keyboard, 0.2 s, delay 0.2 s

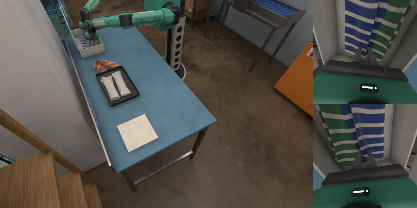R -709 922 1554, -24 96 -13, -84 -27 -47, 20. L -603 920 1364, -24 96 -12, 85 27 46, 20. Base. Camera 967, -1 80 60, 100 1 0

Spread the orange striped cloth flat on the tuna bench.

R> d5 f1 w3 i2 l3 z3 L> d6 w2 i2 l3 z3
